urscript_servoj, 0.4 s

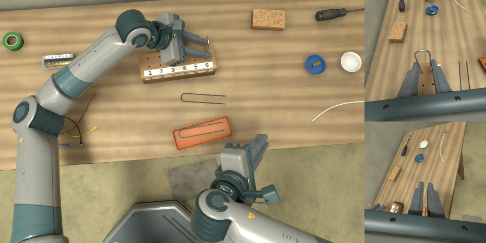R joints 106 0 -96 110 58 -99 -25, 608 111 260, 75 -5 -66, -49 -71 -51, 9. L joints 48 53 -31 87 82 -68 -25, 748 389 124, 53 -47 -70, -66 -75 0, 29. Torso joints 708. Camera 446 222 956, 11 9 -99, 65 -76 0
servoj([1.8474, -0.0050, -1.6677, 1.9179, 1.0130, -1.7287, -0.4385]) # right
rq_move(237) # right
servoj([0.8313, 0.9305, -0.5480, 1.5269, 1.4292, -1.1801, -0.4294]) # left
rq_move(198) # left
set_torso([0.708])

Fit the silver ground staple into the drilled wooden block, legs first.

rq_move(236) # right
servoj([0.8115, 0.9258, -0.5479, 1.5182, 1.4264, -1.1619, -0.4450]) # left
rq_move(255) # left
